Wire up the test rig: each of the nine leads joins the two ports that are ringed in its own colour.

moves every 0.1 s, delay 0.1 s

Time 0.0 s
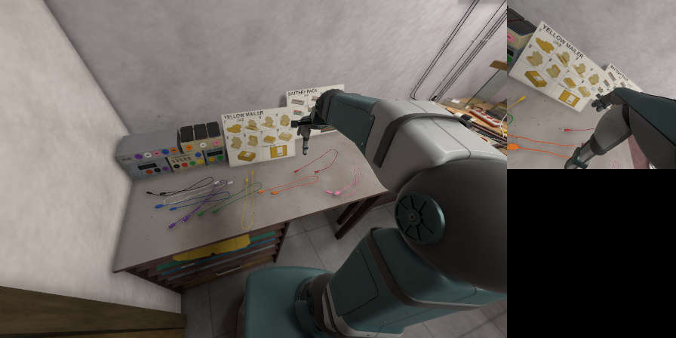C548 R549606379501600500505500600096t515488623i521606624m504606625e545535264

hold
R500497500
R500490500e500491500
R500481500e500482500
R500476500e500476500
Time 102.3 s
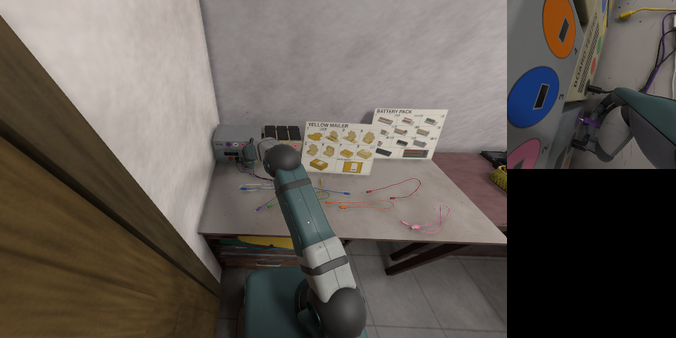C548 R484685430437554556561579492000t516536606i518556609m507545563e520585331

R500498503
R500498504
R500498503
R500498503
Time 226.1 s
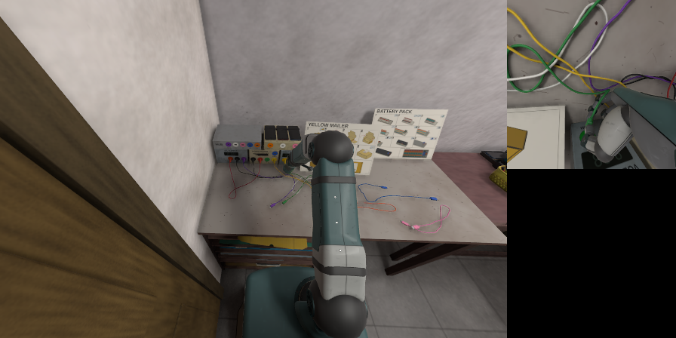C548 R560682425546541579442581492000t517535607i523555609m506545563e548572327

R500500505
R501500505
R501500505
R501501504t502511494
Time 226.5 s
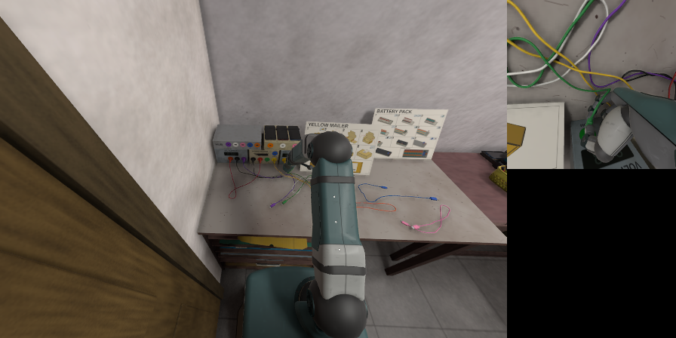C548 R560682426546541579442581492000t517535607i523555609m506545563e548573328

R501502503t501510495
R501502502
Rt502512494i498489493
R501501502t502514493i498487492
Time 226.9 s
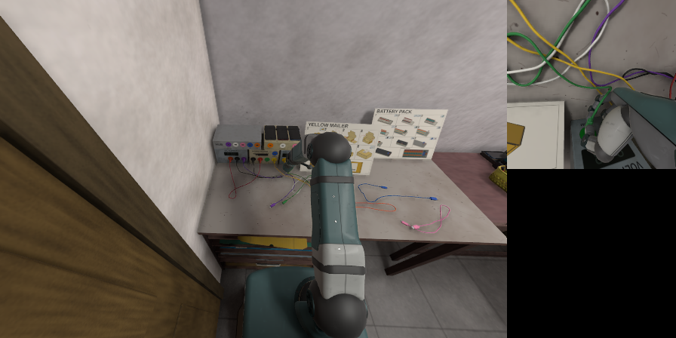C548 R560682427546541579442581492000t517535606i523555609m506545563e548574329

Rt502515492i500485490
Rt503517490i504483488
Rt503519489i504481487
Rt503520488i504481486
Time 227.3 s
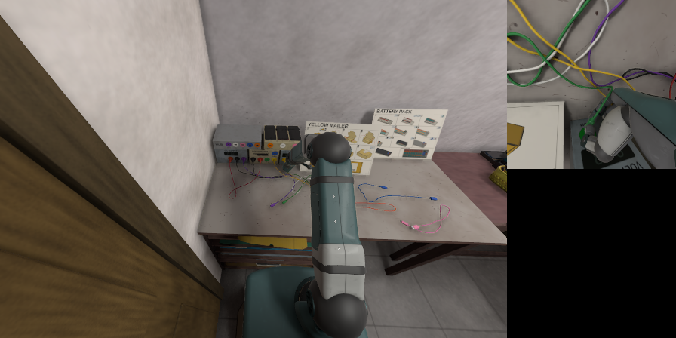C548 R560683427546541579442581492000t517535607i519556609m506545562e548574329

R501500499
R501501496
R501501494
R501500493t503518489i504482487
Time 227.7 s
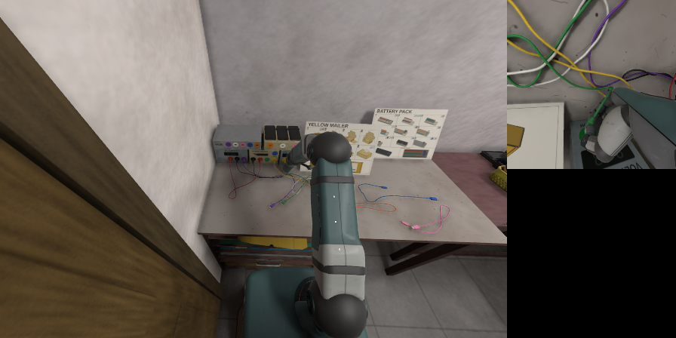C548 R560683426546541579442581492000t517535607i519556609m506545562e548573328

R501500495t503520488i504481486
Rt502516491i503484489
Rt502512493i503487492m500501499
Rt502510495i502489494
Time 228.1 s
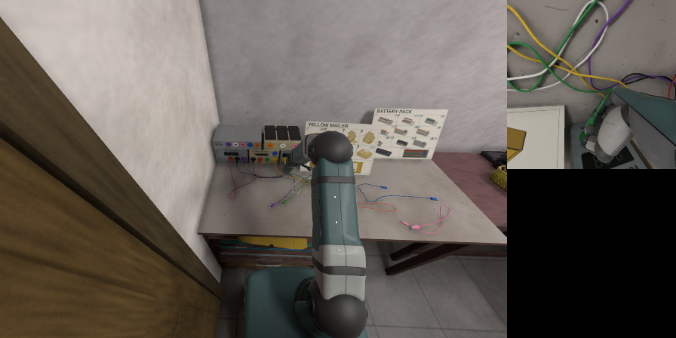C548 R560683425546541579442581492000t517535607i519556609m506545563e548572328

R500499500t502509495i502490494
R499497501500499499500t502508496i502491495
R497496502500497498500t501507497i500492495m500499501
R497496503
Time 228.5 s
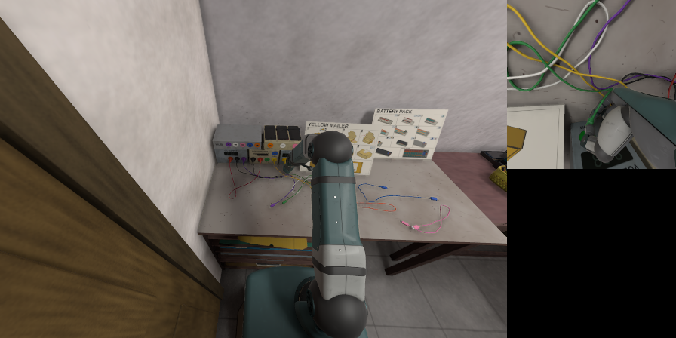C548 R560682425546540579443582491001t517535606i519556609m506546562e548572327

R498497503500498499500t501506497i501493496
R499498503
R500499504i501494496
Rt501506498
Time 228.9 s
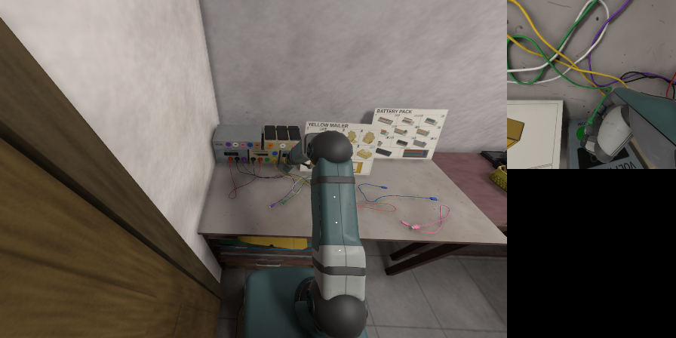C548 R559681426544540580444583490001t517534607i518556609m506545563e547572327

R501501503t501507497i501493496
Ri502492496
R501500503t501508496i502491495
Rt501509496
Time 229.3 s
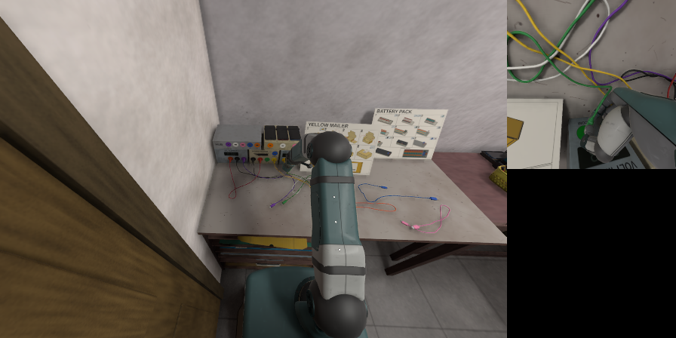C548 R559681427544540580445583490001t517534607i519555609m506545563e547573328

Rt501510495i501490494
hold
hold
hold
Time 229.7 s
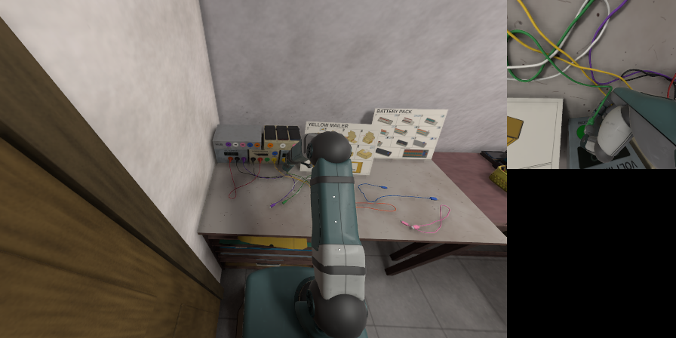C548 R559681427544540580445583489001t517534607i518555609m506545563e547573328

R501500502
R502501503
R502501503500501500500
R503501502
R503502502
R504503503
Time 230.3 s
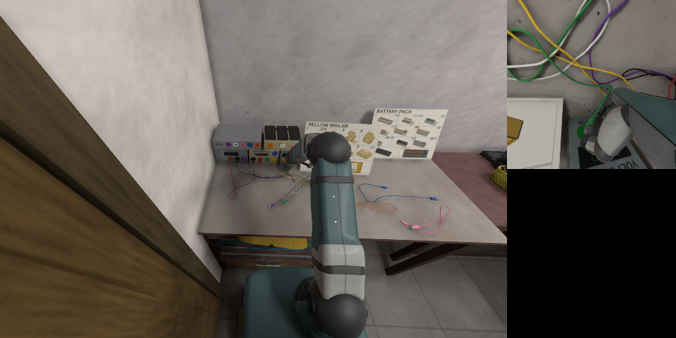C548 R559682428544540580444582489001t517534607i518555609m506545563e547573328

hold
hold
hold
hold
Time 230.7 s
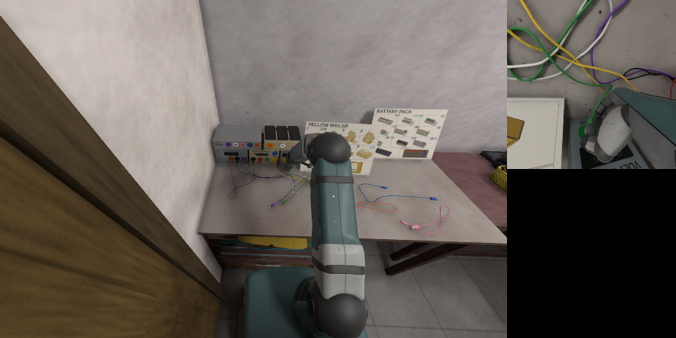C548 R560682428545540580444582490001t517534606i518555609m506545563e547574329

hold
R502501503
R502501505t502515492i503486490m500500501
R503501507t503520488i504481486
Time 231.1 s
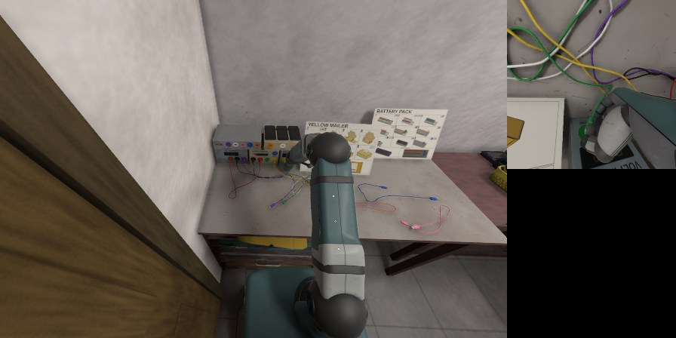C548 R560682428545540580444582490001t517534606i518555609m506545563e548574329

R503501508
R502501508i504481486
R502501509
R502501510
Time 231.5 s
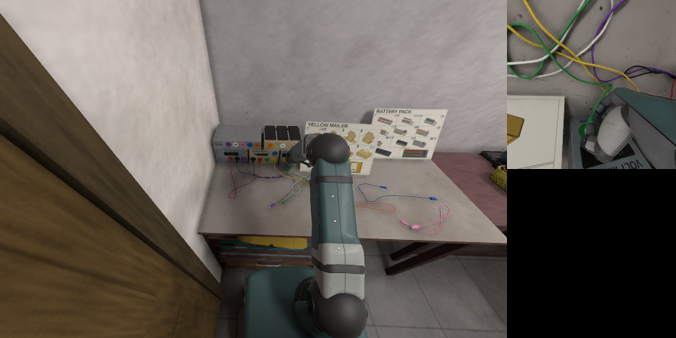C548 R560682430544540580444582489000t518535606i519556609m506545563e547575330

R503501511
R503501511
hold
hold
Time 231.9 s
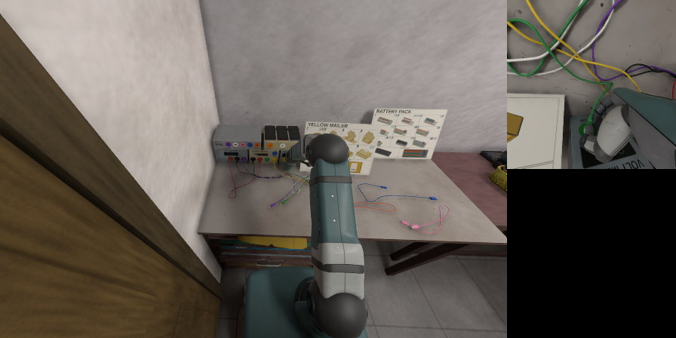C548 R560682431544540580445583489001t519534606i519555609m506545563e547575330

hold
hold
hold
hold
hold
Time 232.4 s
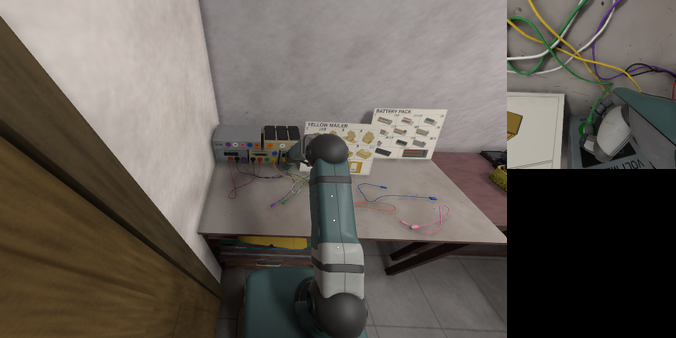C548 R559682431544540580445583489001t519534607i519555609m506544563e547576330

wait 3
R505500508
R505500510
hold
hold
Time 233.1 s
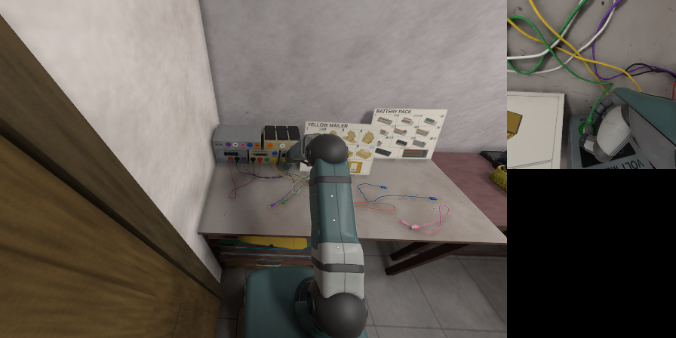C548 R559682431544540581445583489001t519534607i519555608m506544563e547576331

hold
hold
R505500507i504483487
R505500505t500515492i503489492m500500502
R505500503500503501500t498504498i500501497m500499507
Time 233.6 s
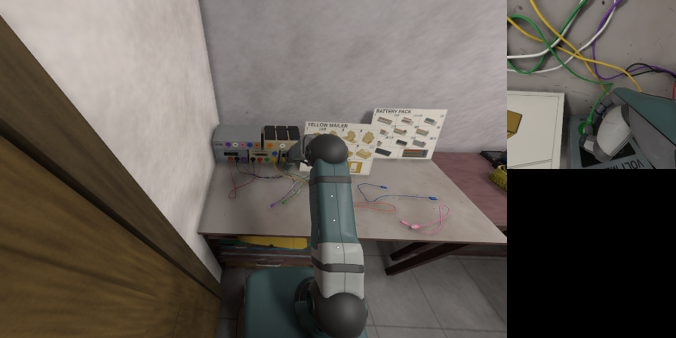C548 R559682431543540581445583489001t520534607i519555608m506544563e547576331

R505499500t498498500i499507499
R502497494i499508500m501500506
R499494486500504503500t498496499i499508500m501500505
R496486473500511508500t499497499m501501505
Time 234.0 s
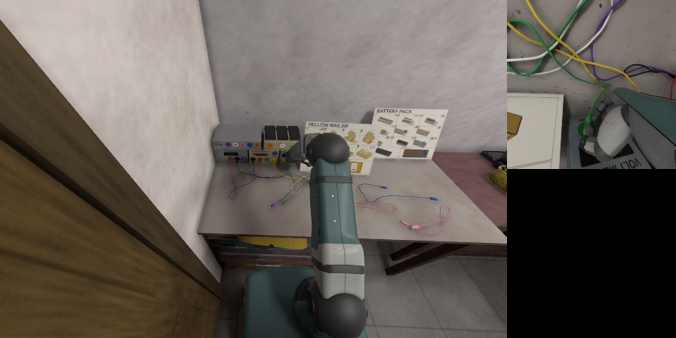C548 R559682429544540580444582489004t518532607i518561608m506542569e547575329

R494479464500519514500i500502500m500501506
R496476466500526518500m499503508
R499479472500529520500m499501503
R502482476500530521500m500500499
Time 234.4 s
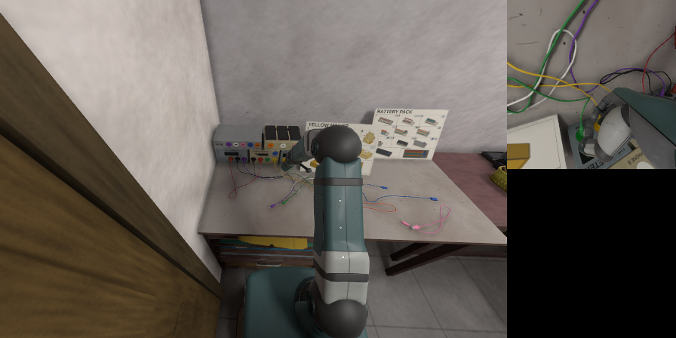C548 R558674416555550567429570507009t517530606i518565608m506544577e546564322

R501485475500530521500m500500498
R498489472501530521500m500500498
R495494470501530521500m500500499
R491500465501529521500
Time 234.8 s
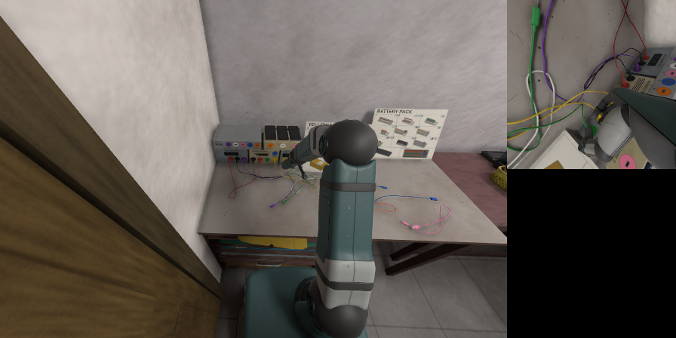C548 R557669404561567542421547541009t517530606i518564608m506544575e547556313

R488506460501529521500
R486510458502529522500
R486513458502529522500
R486515459502528522500
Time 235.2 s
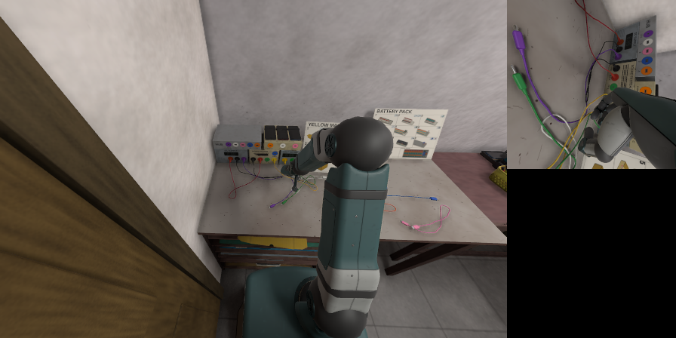C548 R552673387551584520434523572009t517530606i518564608m506544574e546550306

R486517460502528522500
R487517462502527522500
R488516465501525520500
R491512474501519516500
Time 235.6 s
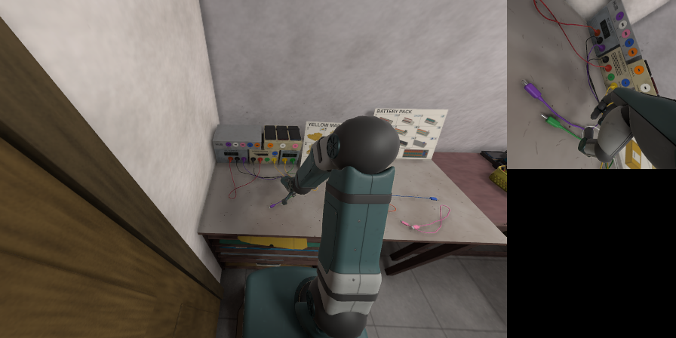C548 R546680371529596508462504593009t517530606i518564608m506544574e545548303

R494508483500513510500
R497505492500506505500
hold
hold
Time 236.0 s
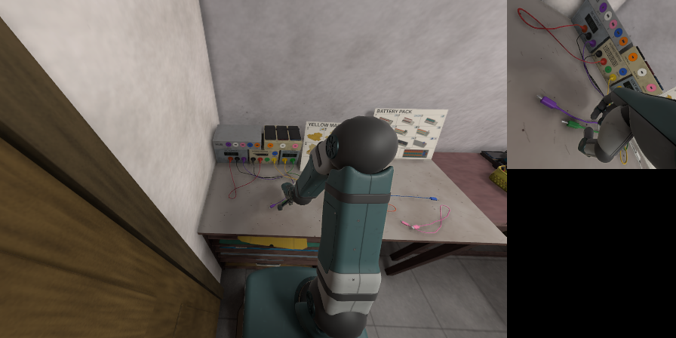C548 R543683365517598505477499597009t517530606i518564608m506544574e545548303

hold
R498507500t500497500i499502500
R496515500500499500500
R496520501
R498519501i500501500
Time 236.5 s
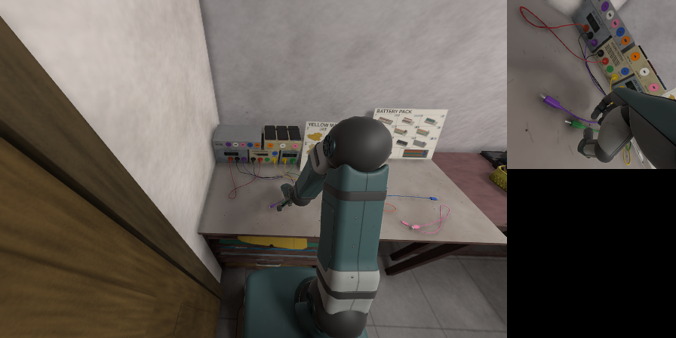C548 R543686365517598505477499597012t517528606i517566608m506544574e544550306

R502512499500501500500
R507505497500502500500
R511501496500503500500
R513501496500504500500
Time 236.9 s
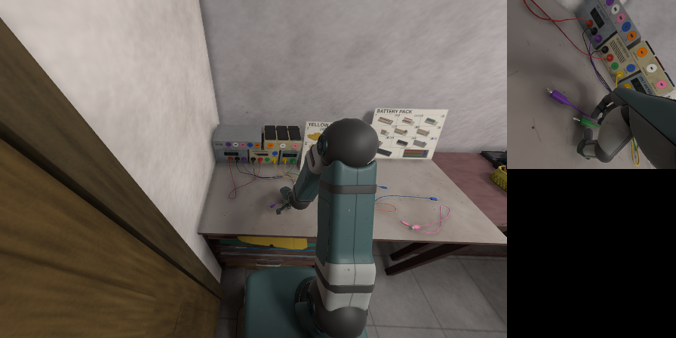C548 R543691364517598505477499597013t517527606i517567608m506544574e545554311

R512502497
R510504497500502500500t500505500i500495500
hold
R503502499500501500500i501495500
